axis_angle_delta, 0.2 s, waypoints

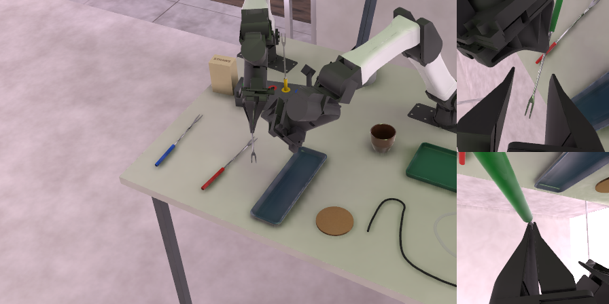R 491 -33 145, 63 36 -69, -61 78 -15, 2. L 490 27 202, 20 -78 -59, -38 49 -78, 41. Camera 1424 738 1188, -54 -50 -68, -61 79 -10

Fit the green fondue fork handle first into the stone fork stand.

right position: 0.8 -0.6 3.8; rotation: 0.06 -0.52 0.85 5.8; gripper: 0.0
left position: 0.0 -1.1 0.1; rotation: -0.15 -0.98 0.12 0.6
